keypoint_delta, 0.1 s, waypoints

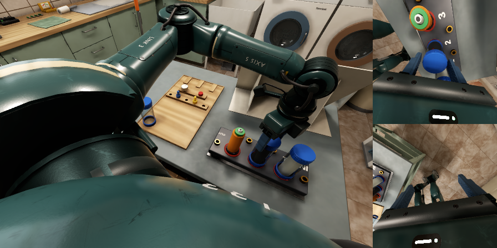R 444 224 -140, 2 100 0, 31 -1 -95, 110. L 238 374 256, -1 100 0, 87 0 49, 64. Base. Head 50 49. Camera 519, 0 76 65, 100 0 0

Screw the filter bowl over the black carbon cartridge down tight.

R500501500 L500500500456500537542501463 B500500500 E499500
